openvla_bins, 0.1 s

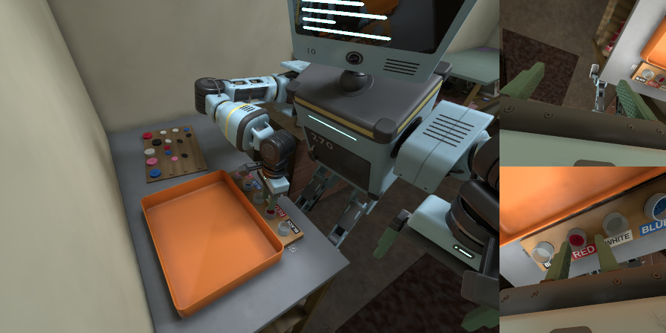R 58 108 723, -6 76 64, -36 -62 70, 37. L 245 163 327, -2 76 65, -62 -52 59, 110. Base. Camera 628, 3 -76 -65

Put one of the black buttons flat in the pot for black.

116 117 134 126 125 131 85 128 128 128 128 128 128 255 128 128 128
